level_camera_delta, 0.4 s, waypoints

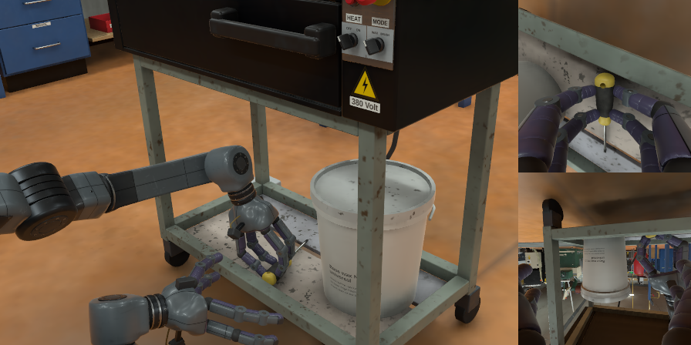R -62 707 921, 84 24 49, -50 0 86, 151, tips 22 -115 156, 22 115 159, -22 115 159, -22 -115 159. L -12 793 1139, 32 94 -10, -82 33 47, 25, tips 22 22 175, 22 -23 175, -22 -16 173, -22 18 174. Camera 931, -3 44 90, 100 6 0

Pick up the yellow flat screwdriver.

R500500500t500500500i500501500m500501500r500499500 L500500500500500501504t500503500i500497500m500497500r500503500
